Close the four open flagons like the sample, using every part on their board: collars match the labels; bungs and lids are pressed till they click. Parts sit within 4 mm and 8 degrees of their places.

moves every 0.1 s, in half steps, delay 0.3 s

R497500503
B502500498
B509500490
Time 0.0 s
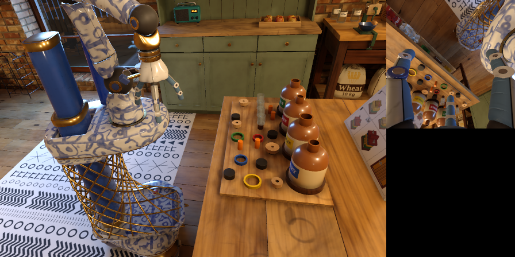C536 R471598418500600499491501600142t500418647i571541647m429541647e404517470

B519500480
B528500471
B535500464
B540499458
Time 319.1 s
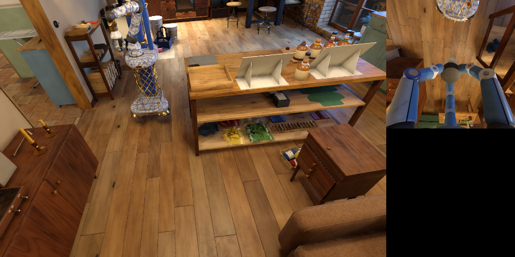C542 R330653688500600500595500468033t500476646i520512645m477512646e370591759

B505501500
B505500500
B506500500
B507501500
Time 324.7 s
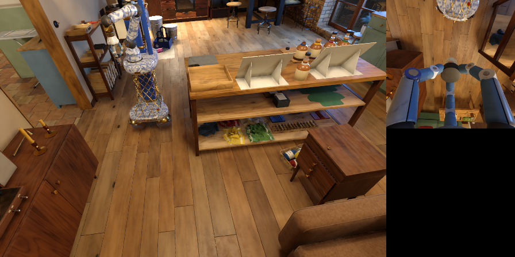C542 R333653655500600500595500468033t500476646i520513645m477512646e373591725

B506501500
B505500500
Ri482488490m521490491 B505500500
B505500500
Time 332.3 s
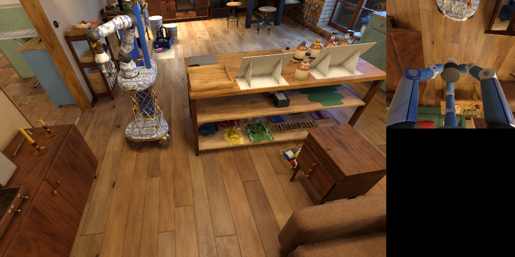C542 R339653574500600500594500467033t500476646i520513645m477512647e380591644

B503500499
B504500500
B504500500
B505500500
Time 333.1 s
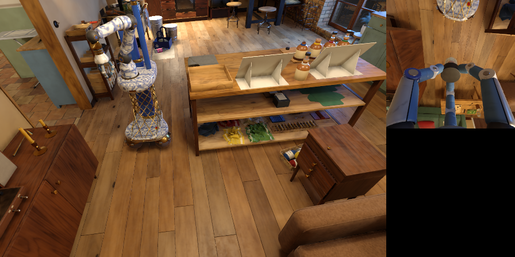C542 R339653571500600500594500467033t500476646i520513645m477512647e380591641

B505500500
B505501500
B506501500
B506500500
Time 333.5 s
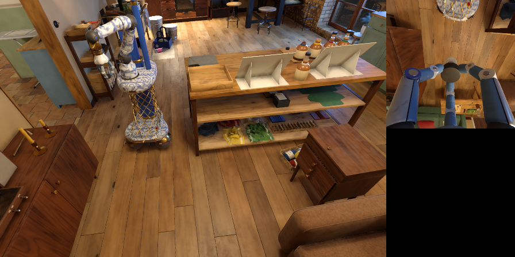C542 R339653568500600500594500467033t500476646i520513645m477512647e381591639

B506500500
B505500500
B505500500
B506500500
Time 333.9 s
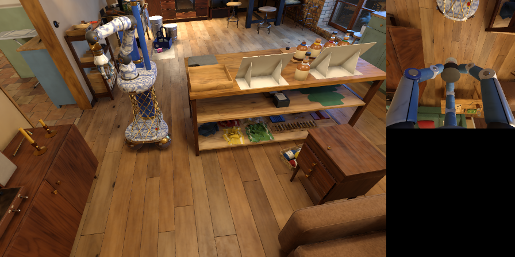C542 R339653566500600500594500467033t500476646i520513645m477512647e381591636

B506501500
B505501500
B505500499
B505500499
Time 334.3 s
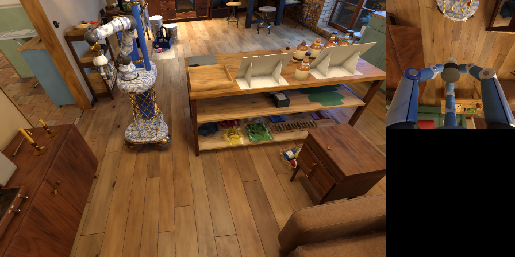C542 R339653564500600500594500467033t500476646i520513645m477512647e381591634

B505500500
B505501500
B505501500
B504500500
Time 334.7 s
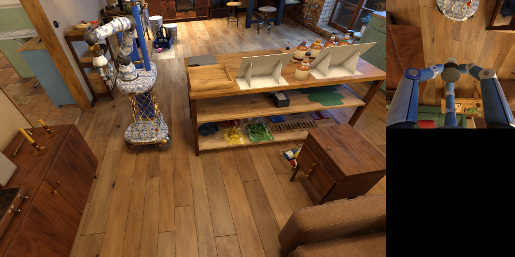C542 R339653562500600500594500467033t500476646i520513645m477512647e381591632

B504500500
B503500500
B503500500
B503500500
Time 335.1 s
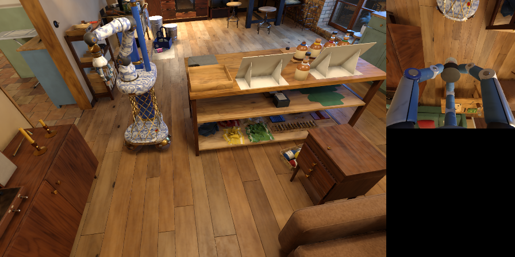C542 R340653560500600500594500467033t500476646i520513645m477512647e381591630

B503501500
B503500500
hold
Rm520488490 B501500500
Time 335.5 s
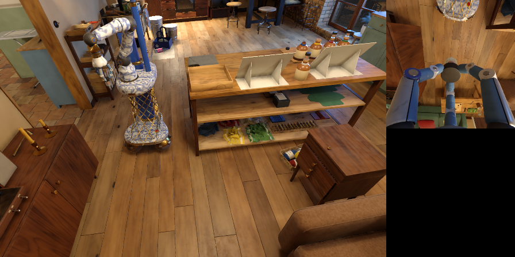C542 R340653559500600500594500467033t500476646i520513645m477512647e381591629

B501501500
hold
hold
hold
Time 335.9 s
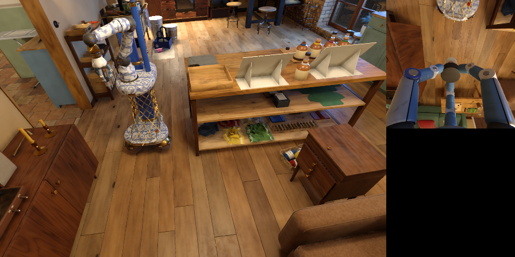C542 R340653558500600500594500467033t500476646i520513645m477512647e381591628

B501500500
hold
B502500500
B503500500
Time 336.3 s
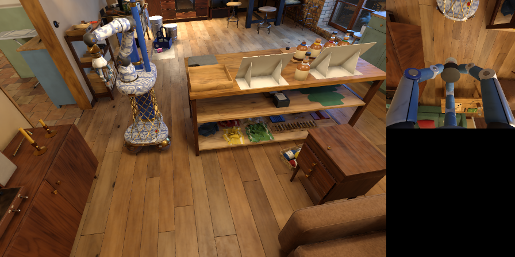C542 R340653558500600500594500467033t500476646i520513645m477512647e381591628

B504500500
B504500500
B504500500
B504500500
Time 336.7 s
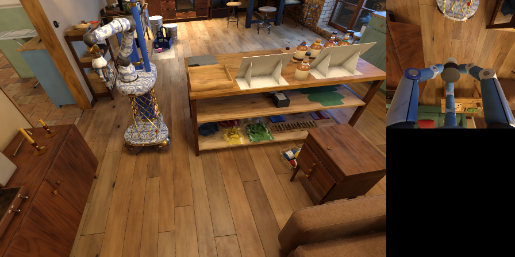C542 R340653556500600500594500467033t500476646i520513645m477512647e382591626

B505501500
B505501500
B505500500
B505500500
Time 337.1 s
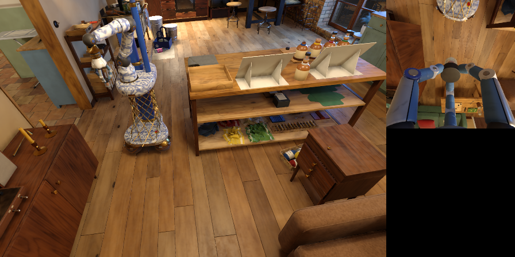C542 R340653555500600500594500467033t500476646i520513645m477512647e382591625

B506500499
B506500499
Rm521490490 B505500500
B504501500
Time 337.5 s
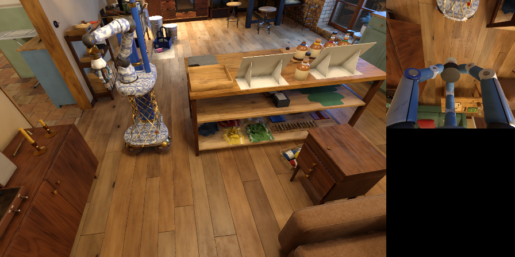C542 R340653553500600500594500467033t500476646i520513645m477512647e382591622

B504501500
B504500500
B503500500
B502500500
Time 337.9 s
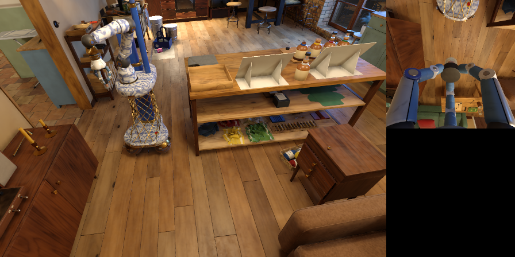C542 R341653550500600500594500467033t500476646i520513645m477512647e382591620

hold
B501500500
hold
B503502499
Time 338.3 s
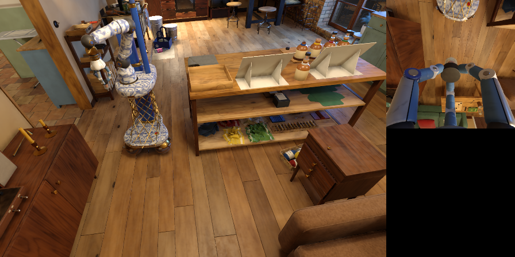C542 R341653549500600500594500467033t500476646i520513645m477512647e382591619

B506504497
B510506495
B513508494
B516511493
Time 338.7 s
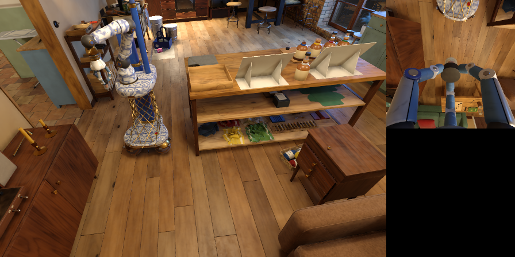C542 R341653549500600500594500466033t500476646i520513645m477512647e383591618

B519513491
B523515489
B526516487
B529518486
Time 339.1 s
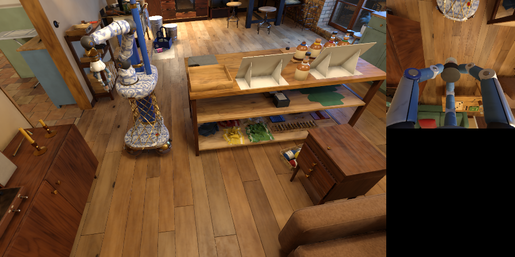C542 R342653543500600500594500465033t500476646i520513645m477512647e386591611

B532520485
B535523483
B538524482
B540525481
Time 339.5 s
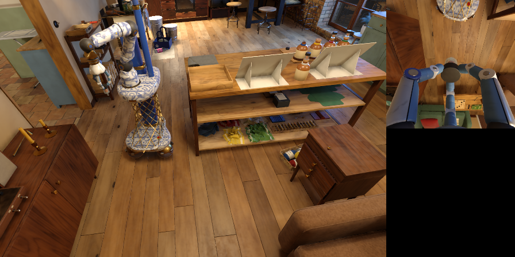C542 R345653532500600500592500461033t500476646i520513645m477512647e392591597

B542526480
B544528479
B546529478
B547530478
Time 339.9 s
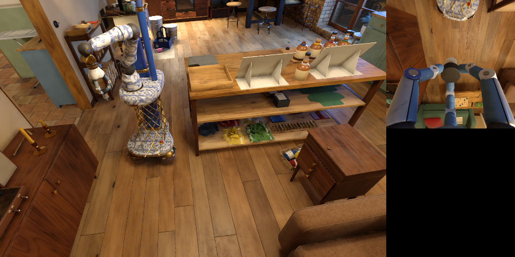C542 R349653513500600500590500456033t500476646i520513645m477512647e399591578

B548530477
B550531476
B551532476
B551532476
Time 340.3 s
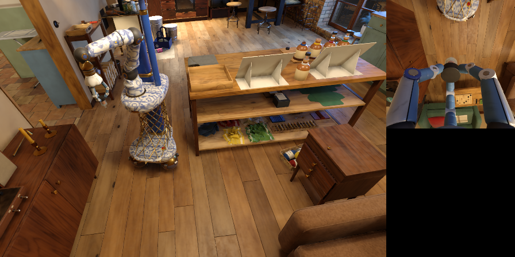C542 R352653496500600500587500451033t500476646i520513645m477512647e406591555

B551532476
B551532476
B551532476
B551531476
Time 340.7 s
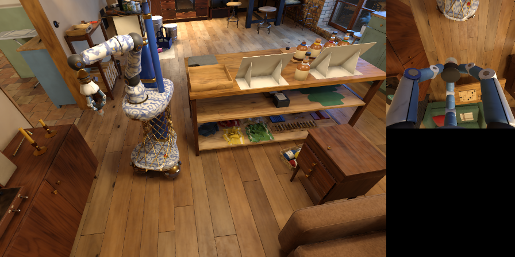C542 R354653475500600500583500444033t500476646i520513645m477512647e412591529

B550531476
B549531476
B548530477
B547529478
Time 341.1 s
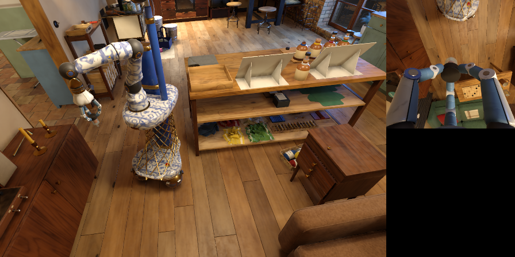C542 R354653453500600500579500439033t500476646i520513645m477512647e416591503

B545528479
B543527480
B540525481
B538524482
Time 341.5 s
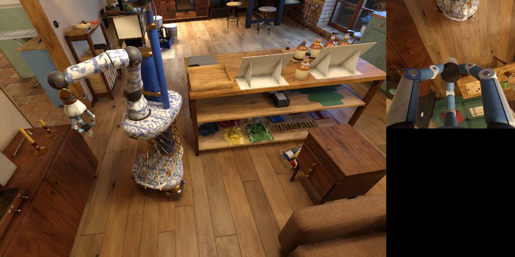C542 R352653430500600500574500433033t500476646i520513645m477512647e418591479

B536523483
B533521484
B530519486
B527517487
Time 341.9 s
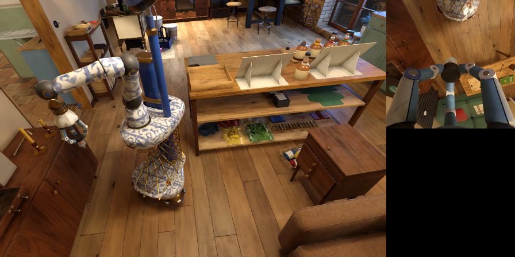C542 R351653416500600500571500429033t500476646i520513645m477512647e418591459

B524515488
B521514490
B518512492
B514509493
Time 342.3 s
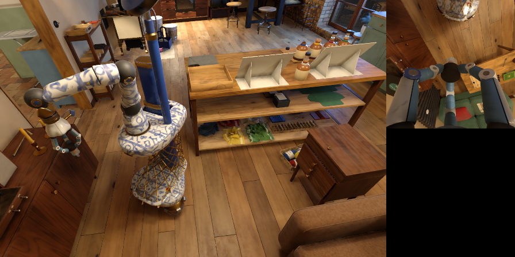C542 R348653403500600500568500427033t500476646i520513645m477512647e418591445

B510506495
B507504497
hold
hold
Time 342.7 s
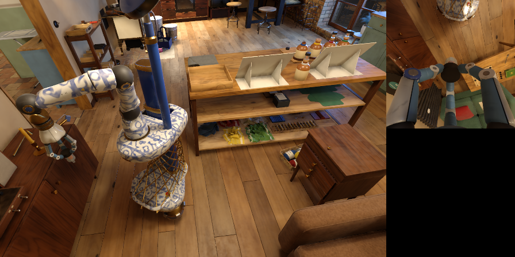C542 R347653396500600500566500425033t500476646i520513645m477512647e417591437

hold
hold
hold
hold
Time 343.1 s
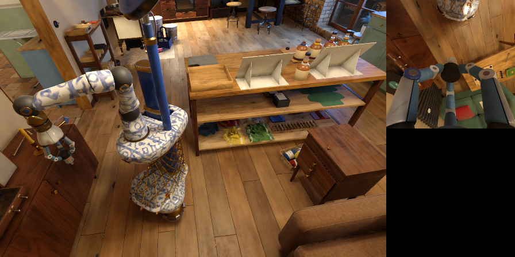C542 R347653395500600500566500425033t500476646i520513645m477512647e417591436

hold
B500501498
B500504495
B499506492
B499508489
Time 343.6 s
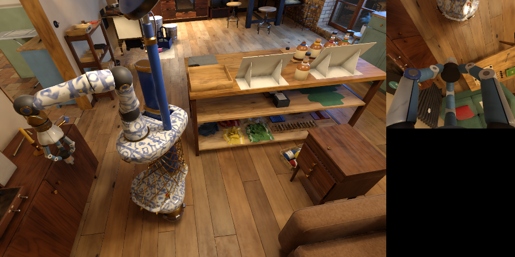C542 R347653395500600500566500425033t500476646i520513645m477512647e417591436

B499508489
B500507491
B500504494
hold
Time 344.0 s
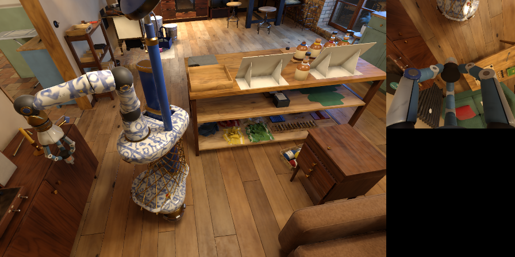C542 R347653396500600500564500423033t500476646i520513645m477512647e419591434

hold
B500501499
hold
B500502498
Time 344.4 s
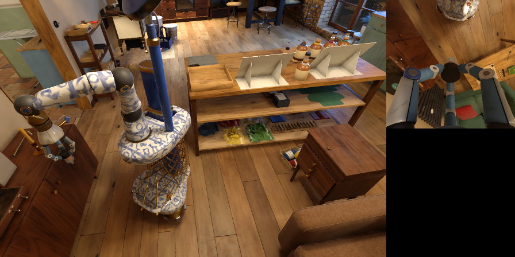C542 R347653396500600500563500422033t500476646i520513645m477512647e419591434

B499502497
Rt499516493i482488491m521488490 B499502497
B500502497
B500503496
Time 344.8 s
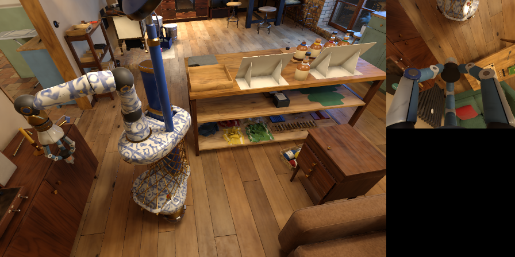C542 R347653396500600500562500422033t500476646i520513645m477512647e419591433

B500503495
B500503495
B500504495
B499504495
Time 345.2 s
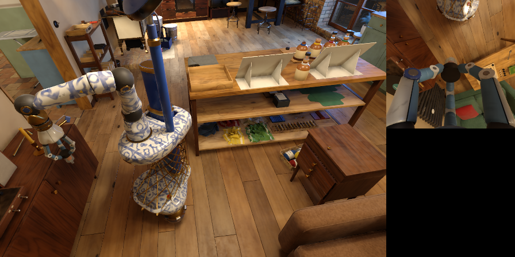C542 R347653396500600500562500421033t500476646i520512646m477512647e420591433

B499504494
B499505494
B500505493
B500505493
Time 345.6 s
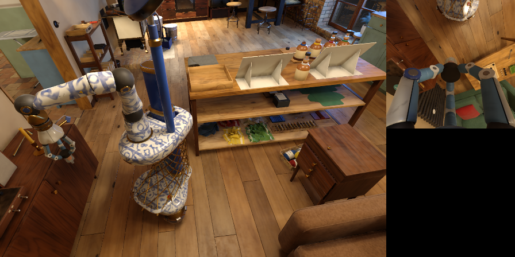C542 R347653396500600500560500420033t500476646i520512646m477512647e420591432

B500505493
B499505493
B499505493
B499506492
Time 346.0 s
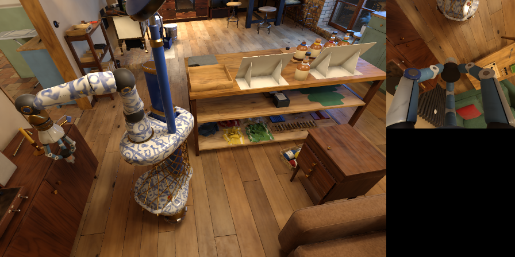C542 R347653397500600500559500419033t500476646i520512646m477512647e421591431

B500506492
B500505492
B499505492
Ri481489490m520488490 B499506492
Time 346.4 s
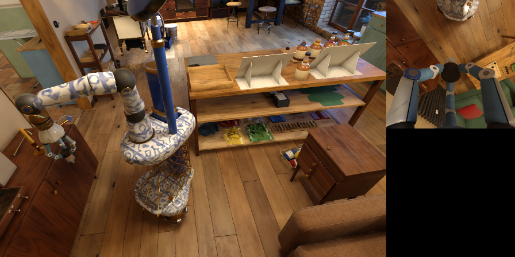C542 R347653397500600500557500418033t500476646i520512646m477512647e422591429

B499506493
B500506493
B500505492
B499505492
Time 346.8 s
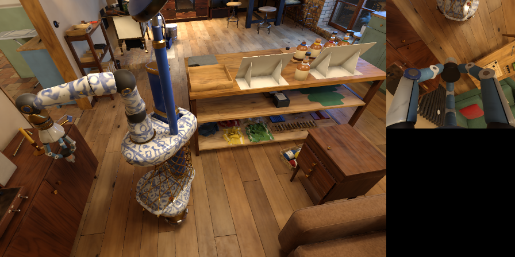C542 R347653398500600500555500416033t500476646i520513646m477512647e423591428

B499505493
B500505493
B500505493
B499505494
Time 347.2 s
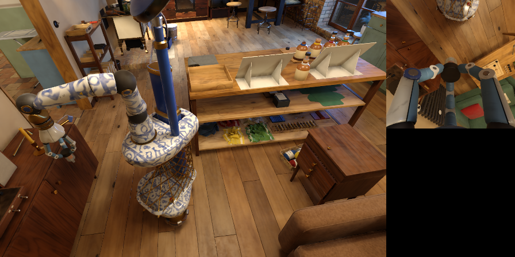C542 R347653398500600500553500415033t500476646i520513646m477512647e424591427

B499504494
B500504494
B500504495
B500504495
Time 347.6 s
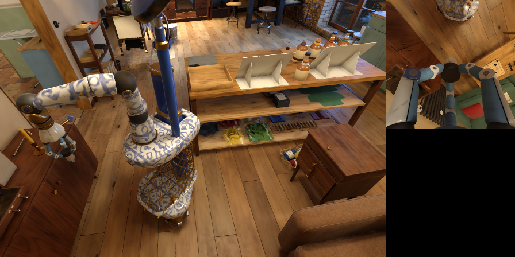C542 R348653398500600500552500414033t500476646i520513646m477512647e424591426

B499503495
B499503496
B500503497
B500502497
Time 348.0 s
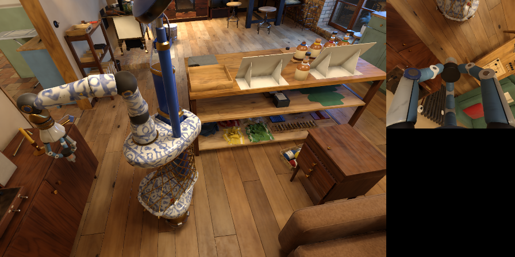C542 R348653399500600500550500413033t500476646i520513646m477512647e425591425

B500502497
B500502498
B500501498
hold
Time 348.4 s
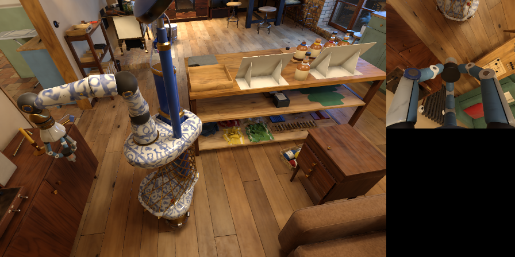C542 R348653399500600500549500413033t500476646i520513646m477512647e425591424

hold
B500501499
B500503496
B499506492
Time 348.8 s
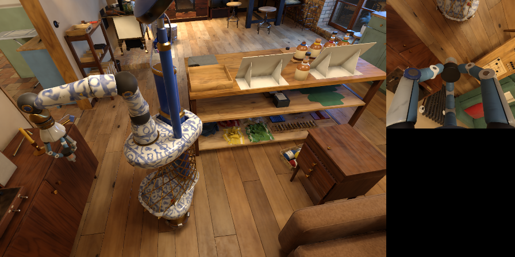C542 R347653399500600500549500413033t500476646i520513646m477512647e425591424

B499508490
Rt499515493m521489490 B499508489
B499507490
B500505493
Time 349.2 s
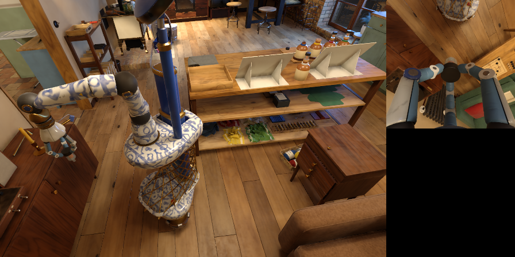C542 R348653399500600500548500412033t500476646i520513646m477512647e426591423

hold
hold
B499501499
hold
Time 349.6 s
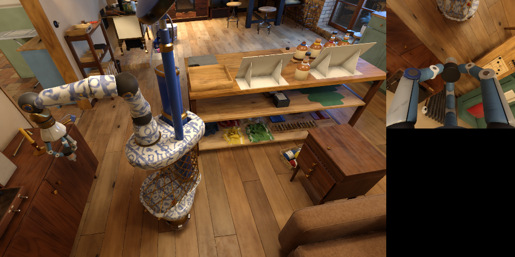C542 R348653399500600500545500411033t500476646i520513646m477512647e426591421

B500501498
B500501498
B500502497
B500503496
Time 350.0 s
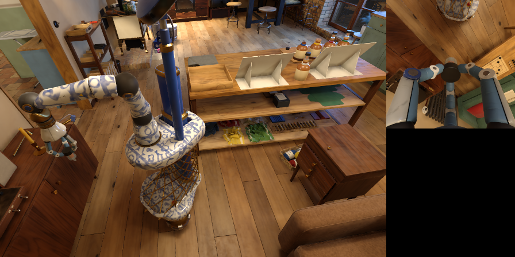C542 R348653399500600500545500411033t500476646i520513646m477512647e427591421

B500503496
B500503496
B499503495
B499504495
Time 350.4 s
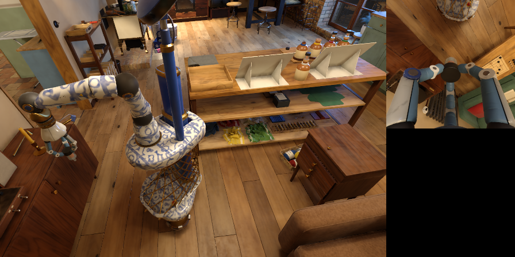C542 R348653400500600500544500410033t500476646i520513646m477512647e427591421

B500504495
B500504494
B499504494
B499505493
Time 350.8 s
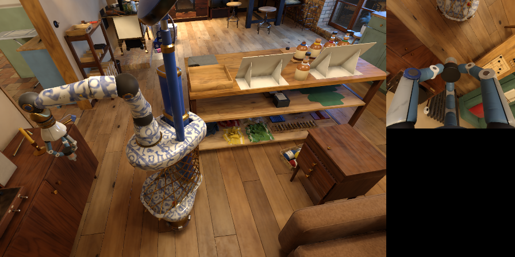C542 R348653400500600500543500410033t500476646i520513646m477512647e427591420

B500505493
B500505493
B499505493
B499506493
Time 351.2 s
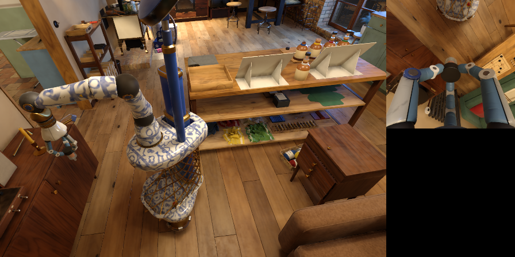C542 R348653400500600500541500409033t500476646i520513646m477512647e428591419

B500506492
B500505492
B499505492
B499506493
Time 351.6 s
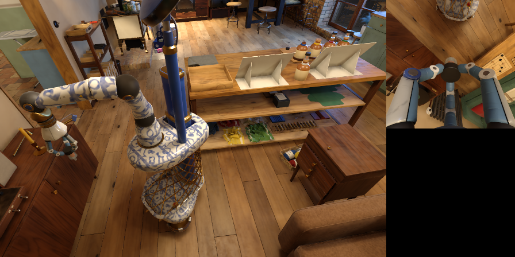C542 R349653401500600500539500408033t500476646i520513646m477512647e428591417

B499506492
B500505492
B500505492
B499506493
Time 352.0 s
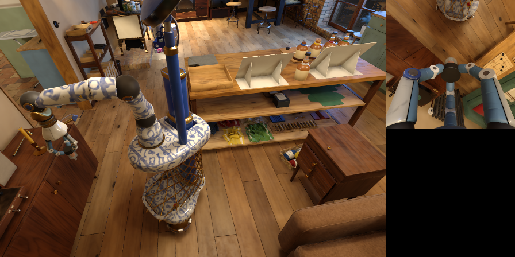C542 R349653401500600500537500407033t500476646i520513646m477512647e429591416

B499506493
B500505493
B500505493
B499505493
